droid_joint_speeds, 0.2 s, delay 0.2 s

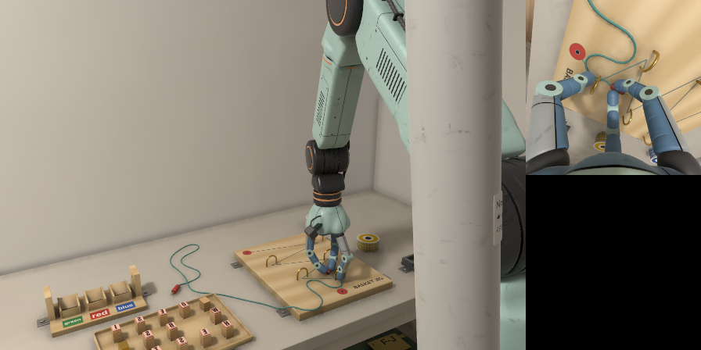R joints 29 40 108 5 30 -20, 379 -235 37, -7 1 -100, 97 -23 -7, 24, tips 0 -39 147, 10 4 146, -9 4 147. Torso joints 285. Base. Camera -174 483 548, 69 -65 -31, -69 -72 -2

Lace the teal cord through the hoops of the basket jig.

[-0.17, -0.11, 0.26, 0.00, -0.15, 0.21, 0.94, 0.000, 0.000, 0.000, 0.000, 0.000, 0.000, 0.000, 0.000, 0.000, 0.000, 0.000, 0.000, 0.00]
